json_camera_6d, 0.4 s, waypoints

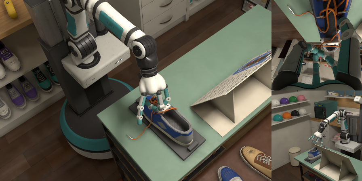R 83 75 1114, 21 90 39, 84 4 -55, 0, tips 0 -6 135, 89 -29 145, 4 4 136, -7 5 134, -89 -29 145. Base. Camera 1114, -8 -58 -81
{"arm": {"position": [0.083, 0.075, 1.114], "rotation": [0.503, -0.442, 0.743, 0.837, 0.038, -0.545], "gripper": 0.000, "thumb": [0.000, -0.006, 0.135], "index": [0.089, -0.029, 0.145], "middle": [0.004, 0.004, 0.136], "ring": [-0.007, 0.005, 0.134], "little": [-0.089, -0.029, 0.145]}, "base": [0.000, 0.000, 0.000]}

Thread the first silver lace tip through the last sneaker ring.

{"arm": {"position": [0.082, 0.077, 1.117], "rotation": [0.524, -0.465, 0.714, 0.825, 0.070, -0.560], "gripper": 0.000, "thumb": [0.000, 0.005, 0.125], "index": [0.089, -0.029, 0.145], "middle": [-0.004, -0.005, 0.128], "ring": [0.001, -0.001, 0.127], "little": [-0.089, -0.029, 0.145]}, "base": [0.000, 0.000, 0.000]}
